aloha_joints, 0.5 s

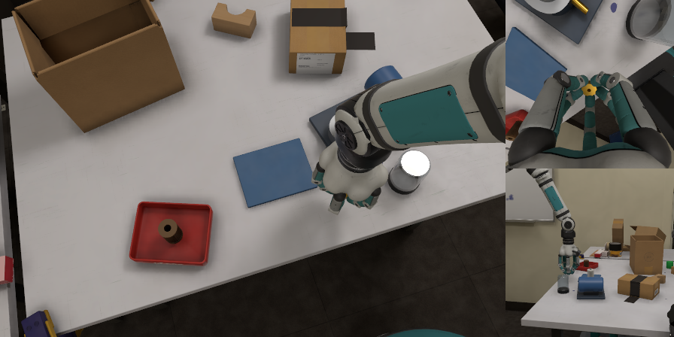R joints -8 52 101 0 27 -157, 579 73 68, 0 0 -100, -97 26 0, 20, tips 0 -18 146, 15 -6 147, 10 14 147, -11 16 147, -18 -6 147. Torso joints 746. Camera 386 280 791, 38 -10 -92, -39 -92 -6
[-0.139, 0.901, 1.761, -0.007, 0.478, -2.732, 0.13, 0.000, -0.018, 0.146, 0.015, -0.006, 0.147, 0.010, 0.014, 0.147, -0.011, 0.016, 0.147, -0.018, -0.006, 0.147, 0.746]

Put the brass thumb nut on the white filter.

[-0.050, 0.837, 1.579, -0.003, 0.723, -2.851, 0.03, 0.000, -0.005, 0.140, 0.001, 0.001, 0.138, 0.000, -0.002, 0.137, -0.002, 0.000, 0.137, -0.002, -0.001, 0.138, 0.746]
